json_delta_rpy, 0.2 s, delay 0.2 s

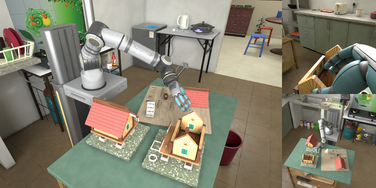R 656 -45 221, 70 8 -71, 20 -98 8, 39, tips 12 14 105, 18 65 105, 3 65 105. Base. Camera 813 -649 641, -46 72 -52, 84 54 -1

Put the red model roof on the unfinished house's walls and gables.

{"arm": {"position": {"x": -4.1, "y": 12.0, "z": -1.0}, "rotation": {"roll": -5.1, "pitch": 0.9, "yaw": 6.2}}}
